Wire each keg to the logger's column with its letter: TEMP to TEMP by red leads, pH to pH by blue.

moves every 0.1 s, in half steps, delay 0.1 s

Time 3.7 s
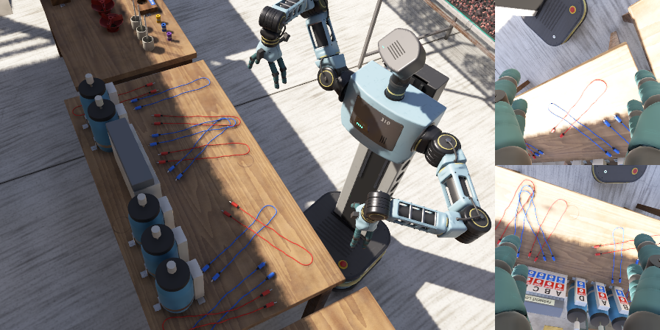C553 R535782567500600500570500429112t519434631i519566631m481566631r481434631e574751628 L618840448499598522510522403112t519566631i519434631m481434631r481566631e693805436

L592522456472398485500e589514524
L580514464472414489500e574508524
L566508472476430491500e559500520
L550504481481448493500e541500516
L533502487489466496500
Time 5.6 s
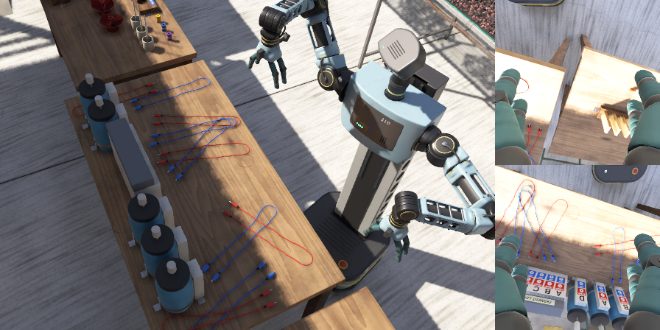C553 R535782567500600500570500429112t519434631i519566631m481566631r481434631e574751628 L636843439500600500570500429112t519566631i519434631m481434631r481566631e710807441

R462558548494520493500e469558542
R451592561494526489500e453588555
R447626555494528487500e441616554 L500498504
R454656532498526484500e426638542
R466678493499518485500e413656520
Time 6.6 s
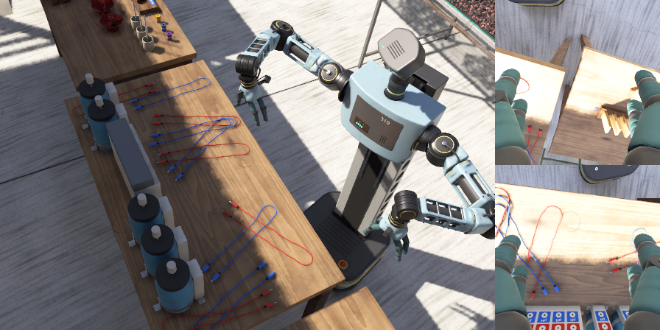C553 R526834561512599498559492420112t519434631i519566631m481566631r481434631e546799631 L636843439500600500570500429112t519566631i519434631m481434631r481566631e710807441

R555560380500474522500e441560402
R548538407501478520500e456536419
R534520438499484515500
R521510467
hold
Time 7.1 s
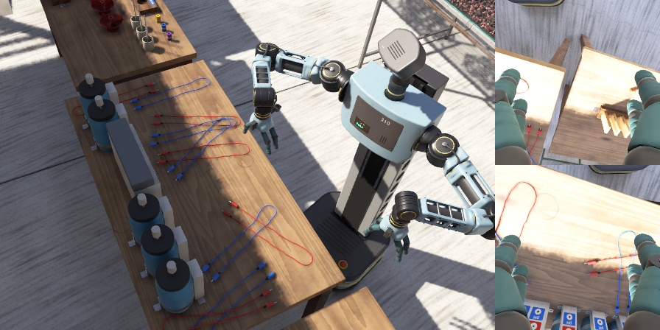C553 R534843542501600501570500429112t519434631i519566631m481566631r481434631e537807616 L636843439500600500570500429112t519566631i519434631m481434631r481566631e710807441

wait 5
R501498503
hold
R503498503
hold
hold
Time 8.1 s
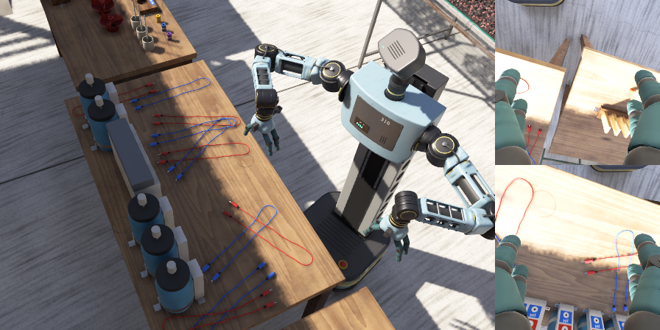C553 R534843542500600500571500429112t519434631i519566631m481566631r481434631e537807616 L636843439500600500570500429112t519566631i519434631m481434631r481566631e710807441

hold
hold
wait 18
B504497498
B510490493
B518483488
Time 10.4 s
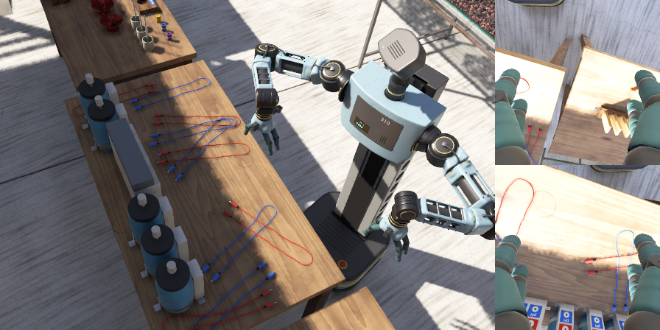C553 R534843542500600500570500429112t519434631i519566631m481566631r481434631e536807616 L635843439500600500570500429112t519566631i519434631m481434631r481566631e709807441

B525476484
B532470480
R495502502 B538464476
B542459473
B546455471
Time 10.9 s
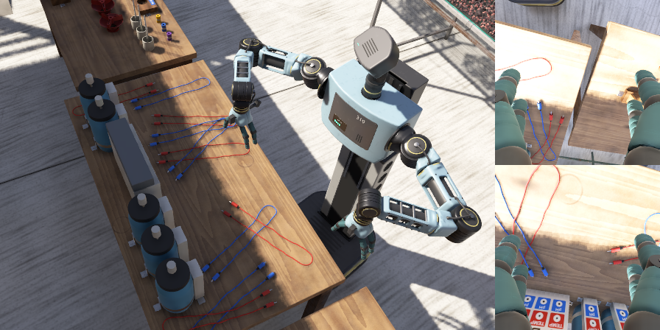C553 R507843552500600500564500423112t519434631i519566631m481566631r481434631e516807626 L600843441500600500564500423112t519566631i519434631m481434631r481566631e673807437

B548453469
B550452468
B550451468
B549452468
B547454469
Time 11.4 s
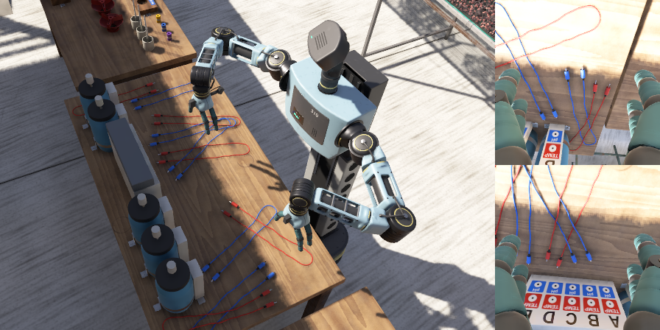C553 R471843570501600500555500416112t519434631i519566631m481566631r481434631e489807642 L550843449500600500555500416112t519566631i519434631m481434631r481566631e623807436

B544457471
B540461475
B535466478
B530472481
B523478485
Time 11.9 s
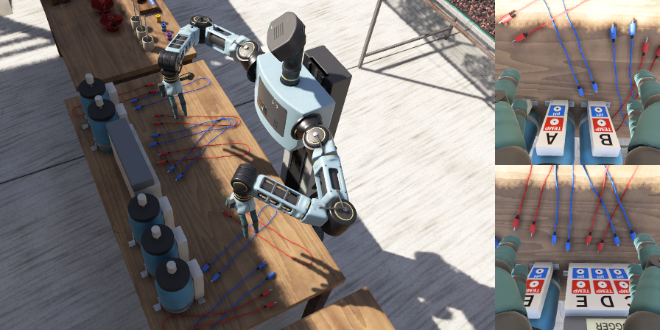C553 R444843587501600500547499412112t519434631i519566631m481566631r481434631e469807657 L512843460500600500547500412112t519566631i519434631m481434631r481566631e584807439

B516485490
B508493495
hold
hold
hold
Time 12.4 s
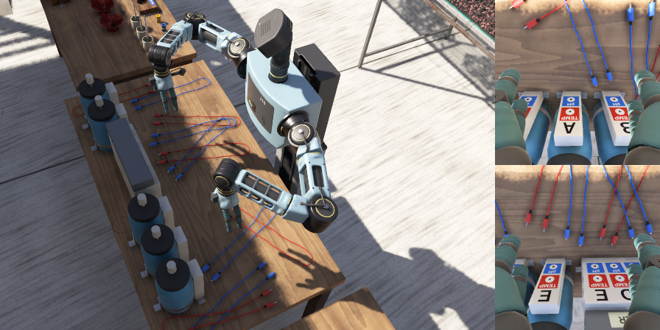C553 R440843591500600500545500411112t519434631i519566631m481566631r481434631e465807660 L505843462500600500545500411112t519566631i519434631m481434631r481566631e576807441

hold
hold
hold
hold
hold
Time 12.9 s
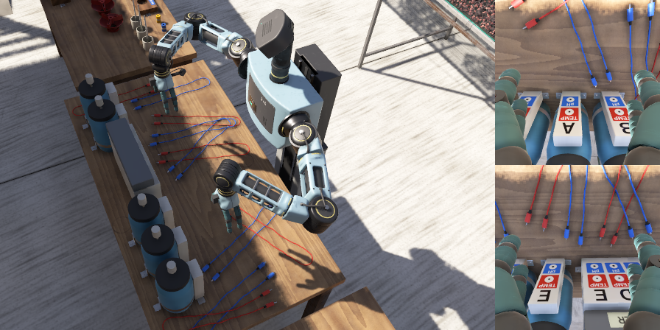C553 R439843591501600500545500411112t519434631i519566631m481566631r481434631e465807660 L505843462500600500545500411112t519566631i519434631m481434631r481566631e576807440

L495526490500498500500t500493500i500507500m500507500r500493500
L483556476500494500500t500488500i500512500m500512500r500488500
L473588464500486500500t500488500i500512500m500512500r500488500
L468606456500478500500t500489500i500511500m500511500r500489500
L467616451499470502500t500489500i500511500m500511500r500489500
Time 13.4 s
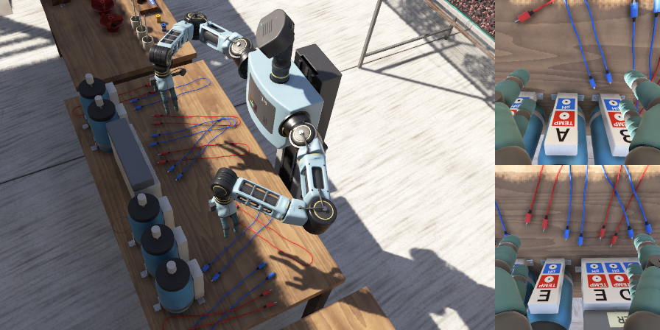C553 R439843590500600500545500411112t519434631i519566631m481566631r481434631e465807660 L501854457501600500551500414091t519553631i519446631m481446631r481554631e575810441

L466622449499466502500t500489495i500511497m500511497r500489497
L466624449497464501500t500489490i500511493m500511493r500489493
L467624451497464501500t500484483i500513486m500513486r500487486
L468622454497468501500t500485484i500516483m500516483r500484483
L472616457497472503500t500488488i500513486m500513486r500487486
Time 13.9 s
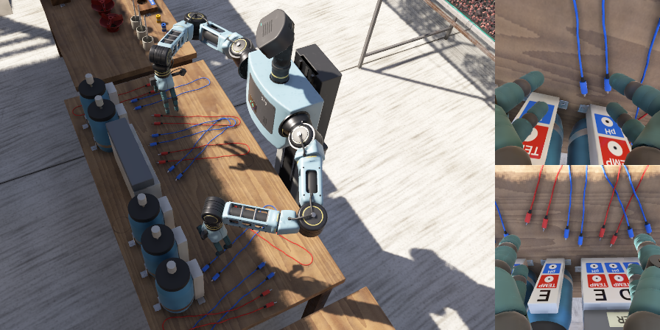C553 R440843590500600500545500411112t519434631i519566631m481566631r481434631e465807660 L494879447501600501569500428051t519531616i519464621m481464621r481536621e570818442

L477602465499480504500t500491493i500510489m500510489r500490489
L484584475t500493496i500508493m500508493r500491493
L491554484t500498498i500507496m500507496r500493496
Lt500498499i500503498m500503498r500497498
L499510497497500501500r500499499
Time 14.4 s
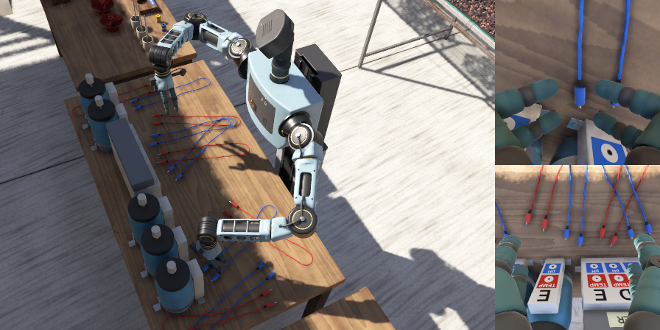C553 R440843590500600500545500411112t519434631i519566631m481566631r481434631e465807660 L490894442500600501575500434029t519523609i519477609m481477609r481523609e566824444

L500502500t500496499i500503498m500503498r500496498
Lt500499500i500501500m500501500r500499500
L502498501t500497498i500506497m500506497r500494497
L502510501t500498499i500503499m500503499r500498499
L504530500500498500500t500493496i500510494m500510494r500490494
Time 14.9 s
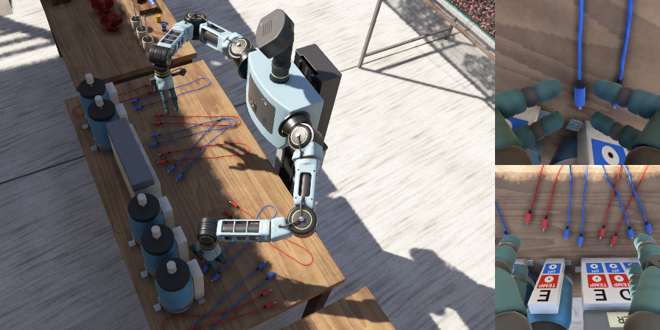C553 R440843590500600500545500411112t519434631i519566631m481566631r481434631e465807660 L490895442500600500575500434022t519519607i519481607m481481607r481519607e565824444

L504546500500496500500t500499500i500502500m500502500r500498500
L504552500t500495498i500509496m500509496r500491496
L503546499t500503502i500496504m500496504r500504504
L503536499500498500500
L502524501
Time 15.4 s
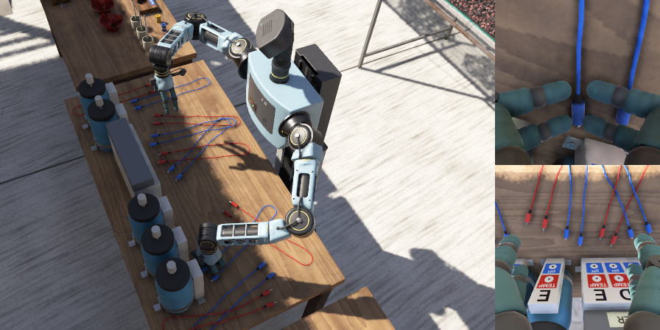C553 R440843590500600500545500411112t519434631i519566631m481566631r481434631e465807660 L490904441500600500576500436014t519516607i519486606m481486606r481514606e564827445

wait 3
L502502501
L502504501
Lr500501501
hold
Lt500500501i500499501m500499501r500502501
hold
hold
Lt500495501i500504501m500504501r500496501
Lt500495500
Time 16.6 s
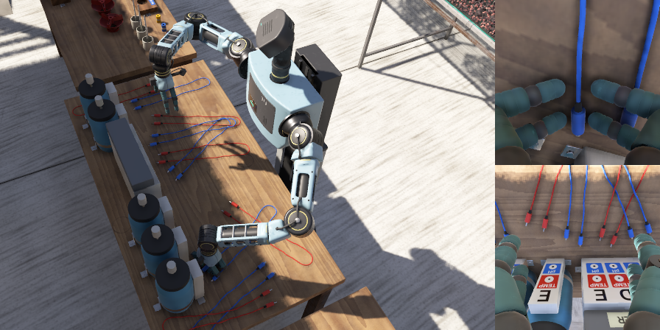C553 R440843591500600500545500411112t519434631i519566631m481566631r481434631e465807660 L490906441500600500577500436021t519519609i519482609m481482609r481519609e564828446

Lt500495500i500505500m500505500r500495500
Lt500495500i500505500m500505500r500495500
Lt500495500i500505500m500505500r500495500
Lt500495500i500505500m500500501r500501500
Lt500495500i500505500m500499500r500501500
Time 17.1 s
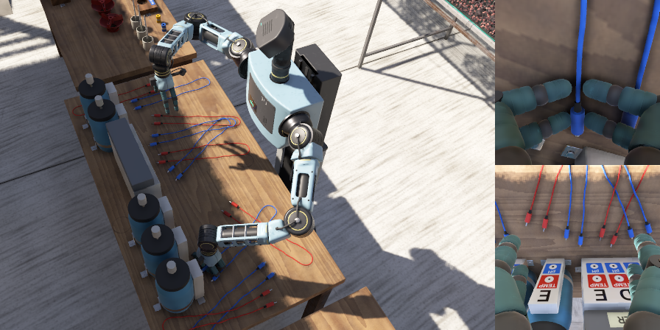C553 R440843591500600500545500411112t519434631i519566631m481566631r481434631e465807660 L490906442500600500577500436006t519511609i519489609m481487609r481513609e564828446

Lt500495500i500505500
Lt500495500i500505500
Lt500495500
Lt500498498i500504497m500505498r500496498
Lt500492493i500513490m500514491r500487491
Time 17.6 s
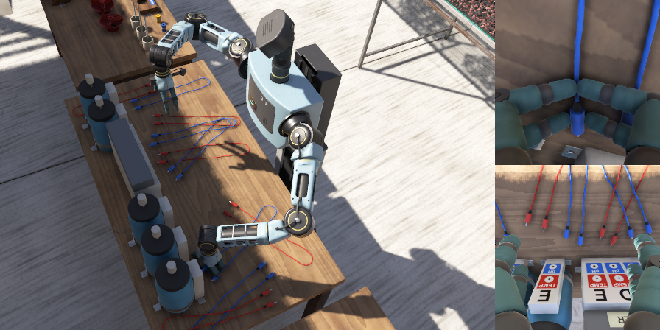C553 R440843591500600500545500411112t519434631i519566631m481566631r481434631e465807660 L490906442500600500577500436000t519506610i519492610m481486609r481514609e564828446

Lt500488488i500519481m500520483r500480483
Lt500487487i500520480m500520481r500480481
L502486507t500488489m500519483r500480483
L501458520i500518482
L497434546500504500500
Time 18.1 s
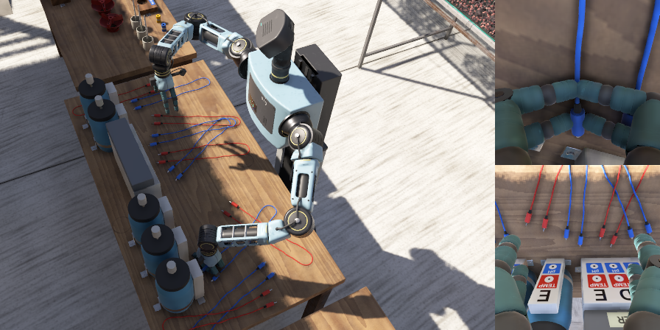C553 R440843590500600500545500411112t519434631i519566631m481566631r481434631e465807660 L490905442500600500577500436000t519505607i519495607m481489607r481512607e564828445

L495424581500508500500r500481483e501478492
L490432610500514500500e489486496
L487444628499518502500
L480458636499520502500
L472466639499522502500
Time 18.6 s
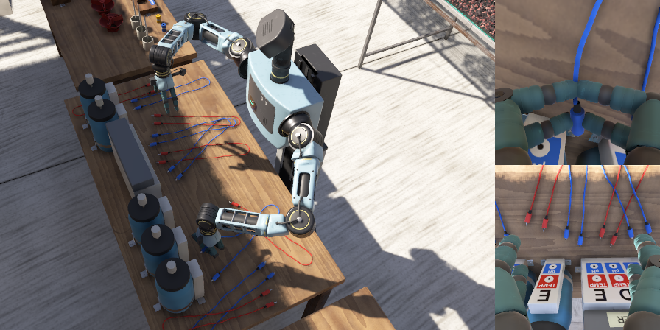C553 R440843591500600500545500411112t519434631i519566631m481566631r481434631e465807660 L489892460499600499572500430000t519505607i519495607m481489607r481511607e562826445

L462478639500524500500
L450486637500526500500
L440494633499526502500
L437500630499524502500
L434506629499522502500
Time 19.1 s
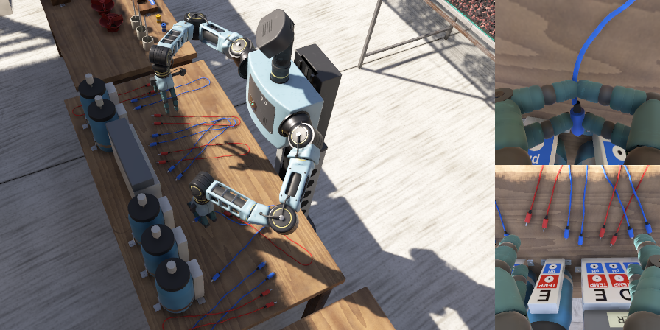C553 R439843591500600500545500411112t519434631i519566631m481566631r481434631e465807660 L479889487498600498559499419000t519505607i519494607m481489607r481511607e545832452

L432510628499522502500
L428516622501520503500
L424522614501516503500
L423526590501512503500
L427528558
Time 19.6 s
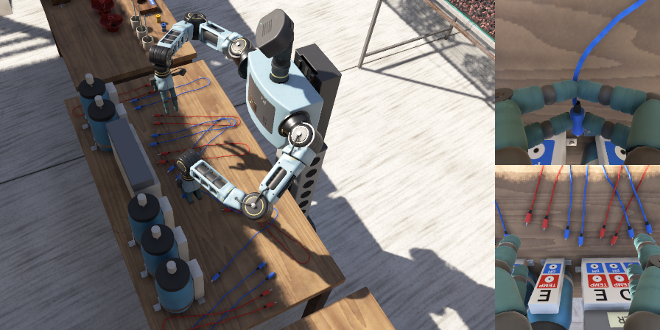C553 R439843591500600500545500411112t519434631i519566631m481566631r481434631e465807660 L465892512498600498548499412000t519505607i519494607m481489607r481511607e526836469

L442524527
hold
hold
hold
L501500498
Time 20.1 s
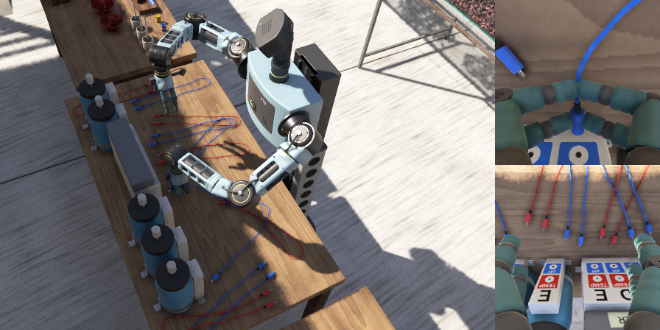C553 R439843591500600500545500411112t519434631i519566631m481566631r481434631e465807660 L456896518498600498546500411000t519505607i519495607m481489607r481511607e520836475

hold
L500500500499500502500
hold
hold
hold
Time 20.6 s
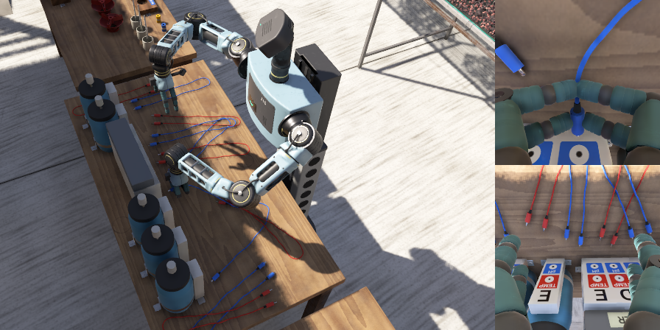C553 R439843591501600500545500411112t519434631i519566631m481566631r481434631e465807660 L455896518497600498546500411000t519505607i519495607m481489607r481511607e520837475

L485496488
L470494478501502498500
L463494473
L468496477501504498500
L476498484
L480498486
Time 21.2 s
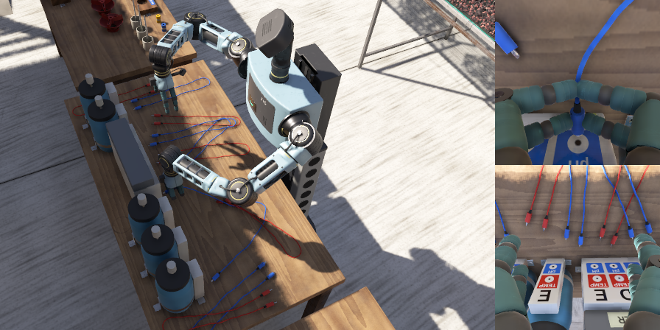C553 R439843591500600500545500411112t519434631i519566631m481566631r481434631e465807660 L450895514498600499544500410000t519505607i519495607m481489607r481511607e517834477

L485498490
L486498491
hold
hold
hold
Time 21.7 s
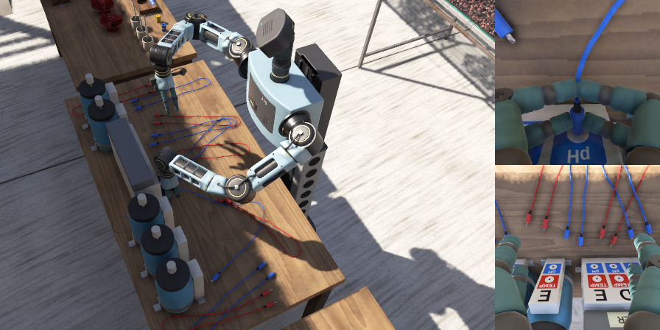C553 R440843591500600500545500411112t519434631i519566631m481566631r481434631e465807660 L447895513498600499544500410000t519505607i519495607m481489607r481511607e516833479

hold
L486500491
L478500485
L478498485
hold
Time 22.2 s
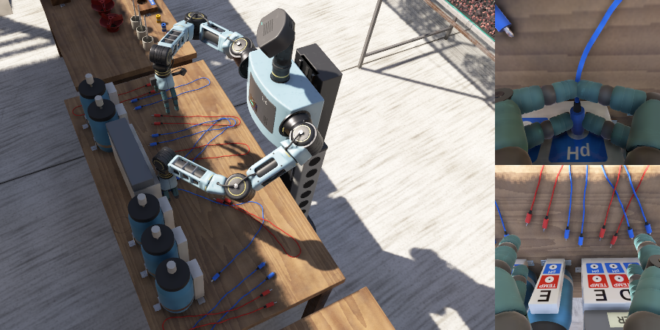C553 R440843591500600500545500411112t519434631i519566631m481566631r481434631e465807660 L446895512498600499544500410000t519505607i519495607m481489607r481511607e515833480

L495498496
L506500500
L508500501
hold
hold
